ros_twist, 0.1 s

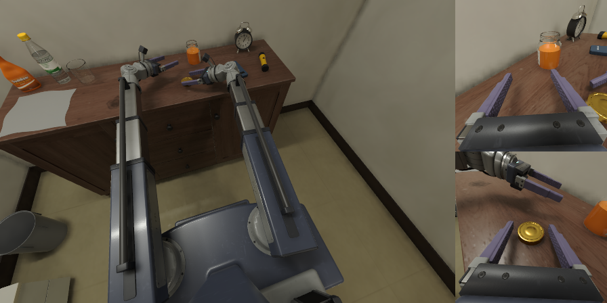R 794 -57 30, 55 76 -36, 81 -59 0, 72. L 928 10 57, 67 -71 -24, -73 -69 0, 80. Camera 26 -21 561, 49 -16 -86, -30 -95 0

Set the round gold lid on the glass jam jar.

right_twist: {linear: {x: 0.015, y: 0.018, z: -0.037}, angular: {x: -0.10, y: 0.02, z: 0.00}}
right_gripper: {position: 0.072}
left_twist: {linear: {x: 0.000, y: 0.000, z: 0.000}, angular: {x: 0.00, y: 0.00, z: 0.00}}
left_gripper: {position: 0.080}
